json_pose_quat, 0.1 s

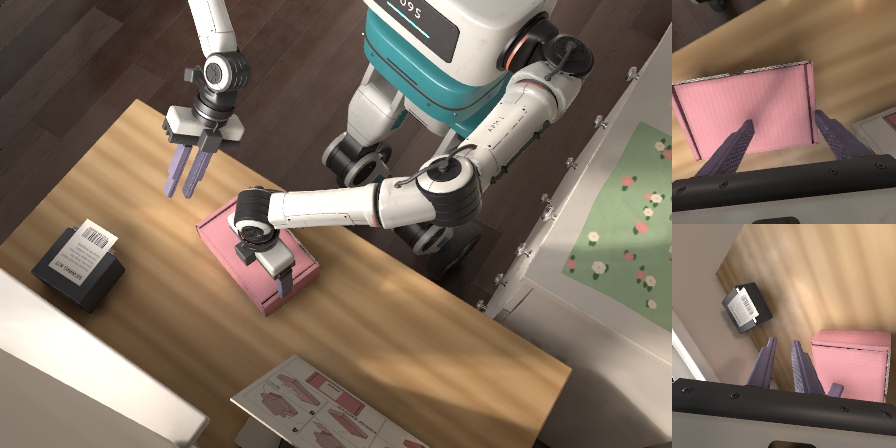R 595 -116 161, 62 5 -79, -73 40 -55, 25. L 563 87 77, 1 2 -100, 5 100 2, 99. Base. Camera 786 477 1338, -28 -27 -92, -73 68 2
{"right": {"position": [0.595, -0.116, 0.161], "rotation": [0.287, -0.524, 0.787, -0.157], "gripper": 0.025}, "left": {"position": [0.563, 0.087, 0.077], "rotation": [0.005, 0.027, 1.000, 0.008], "gripper": 0.099}, "base": [0.000, 0.000, 0.000]}

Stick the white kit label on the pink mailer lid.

{"right": {"position": [0.622, -0.137, 0.155], "rotation": [0.289, -0.579, 0.740, -0.182], "gripper": 0.028}, "left": {"position": [0.563, 0.088, 0.064], "rotation": [0.003, 0.024, 0.999, 0.021], "gripper": 0.100}}
